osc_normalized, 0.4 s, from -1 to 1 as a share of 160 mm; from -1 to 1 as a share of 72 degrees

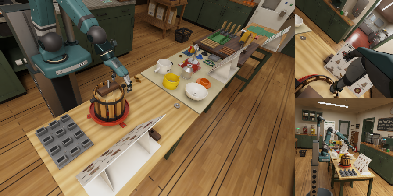R 550 91 1092, -1 7 -100, 100 5 0, 95, tips 15 -8 124, 22 101 125, 4 103 126. Base. Camera 969 -293 1585, -39 59 -71, 75 65 13

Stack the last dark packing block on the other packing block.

[0.604, 0.303, -0.183, -0.132, -0.045, 0.231, -1.00, 0.000, 0.000, 0.000, 0.000, 0.016, -0.001, 0.000, 0.000, 0.000, 0.000, 0.000, 0.000]
